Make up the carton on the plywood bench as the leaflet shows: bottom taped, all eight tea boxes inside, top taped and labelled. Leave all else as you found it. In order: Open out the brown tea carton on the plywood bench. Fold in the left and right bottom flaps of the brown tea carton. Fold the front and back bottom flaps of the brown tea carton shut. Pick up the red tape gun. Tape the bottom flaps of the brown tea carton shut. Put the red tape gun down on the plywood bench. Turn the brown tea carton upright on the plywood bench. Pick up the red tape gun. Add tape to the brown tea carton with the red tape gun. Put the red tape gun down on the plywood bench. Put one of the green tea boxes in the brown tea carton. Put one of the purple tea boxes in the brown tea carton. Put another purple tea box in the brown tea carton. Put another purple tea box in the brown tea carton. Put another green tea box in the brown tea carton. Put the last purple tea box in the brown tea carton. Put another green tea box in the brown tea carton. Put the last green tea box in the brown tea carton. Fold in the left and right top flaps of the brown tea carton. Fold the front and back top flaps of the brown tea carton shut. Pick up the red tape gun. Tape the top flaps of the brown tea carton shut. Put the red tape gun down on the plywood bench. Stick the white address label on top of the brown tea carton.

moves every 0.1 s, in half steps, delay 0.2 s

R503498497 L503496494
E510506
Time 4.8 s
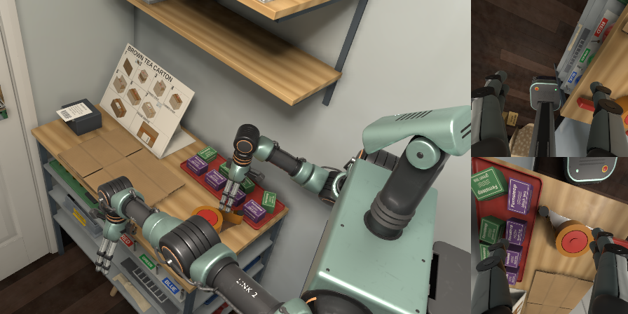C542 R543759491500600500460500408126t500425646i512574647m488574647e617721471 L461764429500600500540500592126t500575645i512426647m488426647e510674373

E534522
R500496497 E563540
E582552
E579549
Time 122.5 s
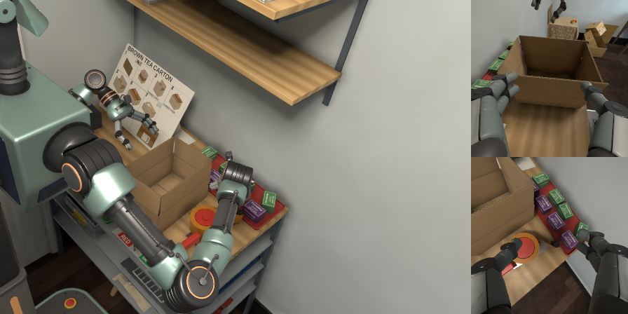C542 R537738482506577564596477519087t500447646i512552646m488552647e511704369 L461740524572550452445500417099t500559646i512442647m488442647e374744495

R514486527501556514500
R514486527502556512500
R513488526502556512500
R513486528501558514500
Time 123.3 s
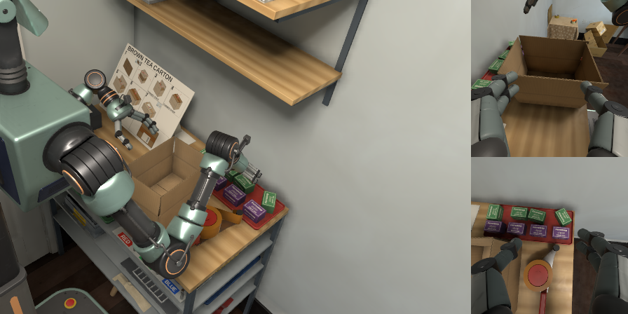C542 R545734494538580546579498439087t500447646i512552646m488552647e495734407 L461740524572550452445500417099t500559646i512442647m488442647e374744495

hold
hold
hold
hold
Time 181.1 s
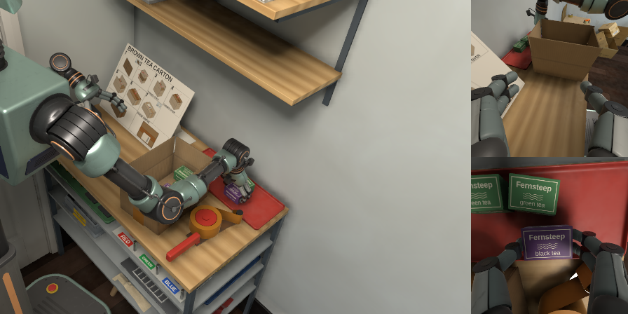C542 R548782516516597518574500433067t500455646i512539647m488539647e487729445 L430740547578550463457500410099t500559646i512442647m488442647e348744506

hold
R499496498
hold
R497490499502500499500
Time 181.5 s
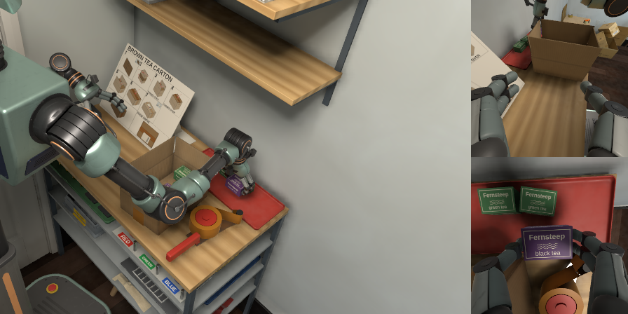C542 R548772516516597518574500433067t500455646i512539647m488539647e489727443 L430740547578550463457500410099t500559646i512442647m488442647e348744506

R490454499508498493500
R485416498513494487500
R482398497517492485500
R477396497518492487500
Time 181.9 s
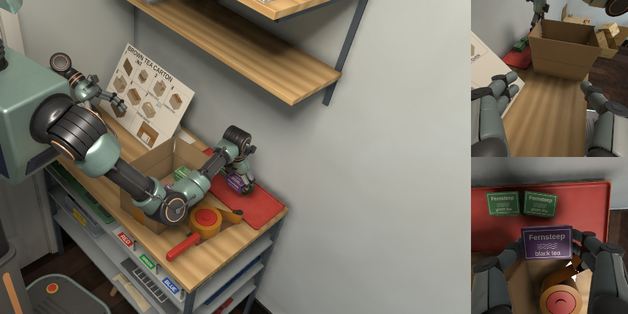C542 R547766516519596522575500434067t500455646i512539647m488539647e490727441 L431740548578550463457500410099t500559646i512442647m488442647e348744506

R471404499516492488500
R463412501514494489500
R448428503513494490500
R432450503511496491500
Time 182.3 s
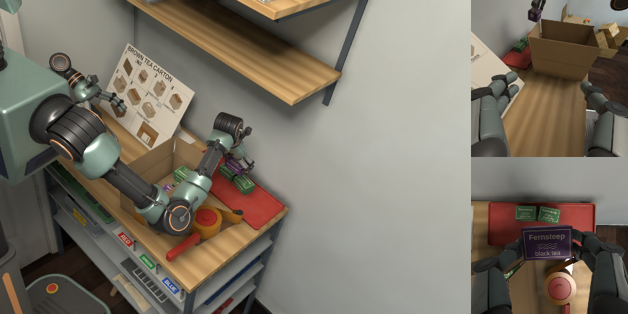C542 R542745516527590534578500438067t500455646i512539647m488539647e494723431 L430740547578550463457500410099t500559646i512442647m488442647e348744506

R413472505
R401490505503500498500
R395498507503500498500
R394500505
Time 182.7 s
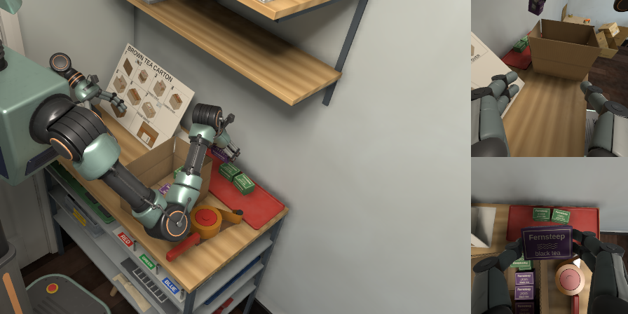C542 R530736517531586541580500440067t500455646i512539647m488539647e493725427 L431740547578550463457500410099t500559646i512442647m488442647e348744506

R397502503
R406510498
R423530488495500503500
R440550477489500509500
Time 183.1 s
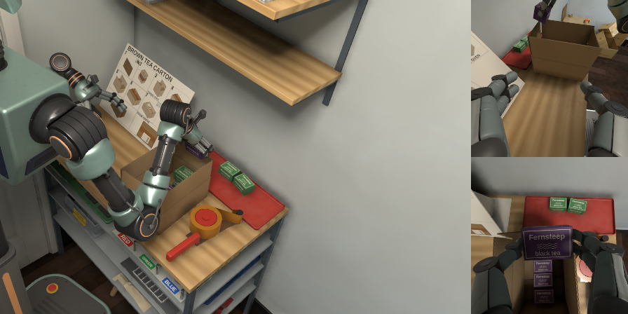C542 R505737518532585542580500440067t500455646i512539647m488539647e472738436 L430740547578550463457500410099t500559646i512442647m488442647e348744506

R460570472480500514500
R477586474476500519500
R488594479473500521500
R495594487475500520500
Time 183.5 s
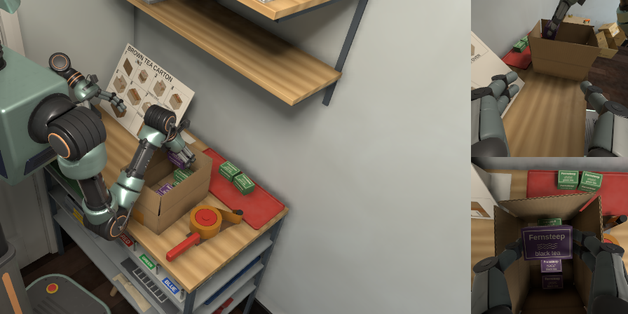C542 R494749514525591533580500440067t500455646i512539647m488539647e451744438 L430740547578550463457500410099t500559646i512442647m488442647e348744506

R497574495484500512500
R499550498
R498540501
R500538500500500500500
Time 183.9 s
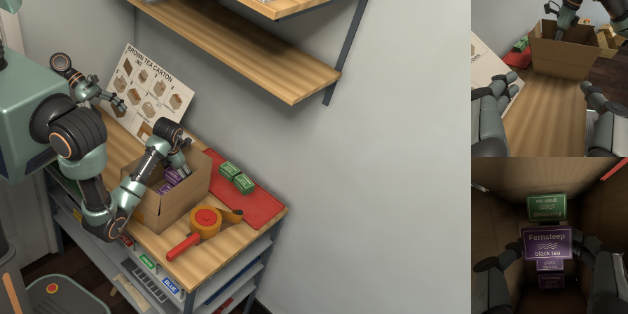C542 R493766511515597520580500440067t500455646i512539647m488539647e450745437 L430740548578550463457500410099t500559646i512442647m488442647e348744507

R500530500
R500518500t500509499i500493499m500493499
R500508500t500503500i500498500m500498500
R499502498t500499500i500501500m500501500
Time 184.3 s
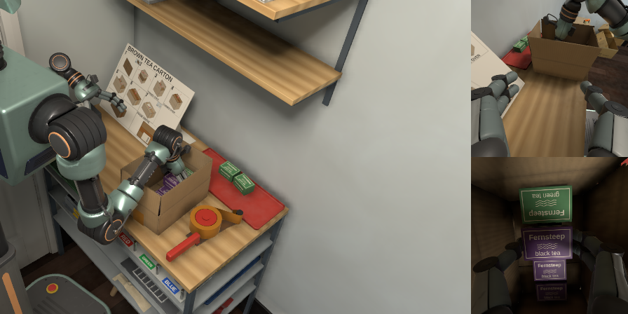C542 R493775512514597519580500440067t500455646i512539647m488539647e448745435 L430740547578550463457500410099t500559646i512442647m488442647e348744506

Rt500498500i500502500m500502500
Rt500497500i500503500m500503500
Rt500496500i500504500m500504500
Rt500491500i500512500m500512500
